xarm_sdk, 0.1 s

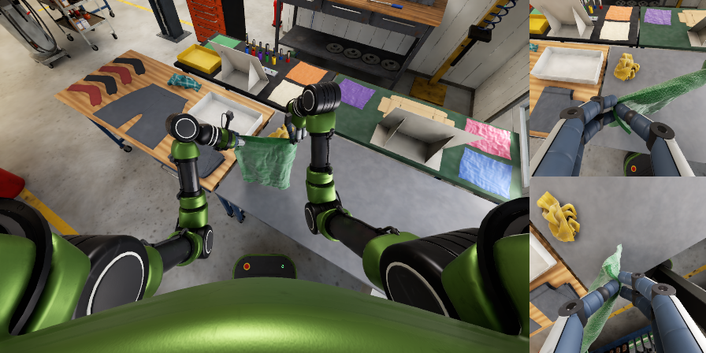R 553 -106 1249, 0 -1 -100, -85 -53 1, 0, tips 0 -7 145, 12 9 147, -12 8 147. L 551 102 1247, 61 -25 -75, -46 -88 -9, 0, tips 0 4 145, 12 -9 147, -12 -7 146. Base. Head 0 62. Camera 99 0 1797, 47 0 -88, 0 -100 0
right.set_servo_cartesian([553.3, -106.2, 1249.0, 179.7, -0.4, -58.1])
right.set_gripper_position(0)
right.move_thumb(0.0, -6.6, 145.2)
right.move_index(11.5, 9.0, 147.2)
right.move_middle(-11.5, 8.1, 146.9)
left.set_servo_cartesian([551.4, 102.3, 1247.0, -173.5, -41.0, -31.7])
left.set_gripper_position(0)
left.move_thumb(0.0, 4.5, 145.2)
left.move_index(11.5, -9.2, 147.5)
left.move_middle(-11.5, -7.3, 145.6)
base.move(0.0, 0.0, 0.0)
head.move(0.0, 62.0)

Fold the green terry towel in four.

right.set_servo_cartesian([553.1, -106.5, 1268.8, 179.6, -0.4, -58.2])
right.set_gripper_position(3)
right.move_thumb(0.0, 19.1, 129.9)
right.move_index(11.5, -12.7, 136.5)
right.move_middle(-11.5, -12.7, 136.4)
left.set_servo_cartesian([550.7, 102.5, 1267.3, -173.4, -41.1, -31.7])
left.move_thumb(0.0, -20.5, 129.0)
left.move_index(11.5, 13.8, 135.8)
left.move_middle(-11.5, 11.1, 136.3)
head.move(0.1, 62.0)
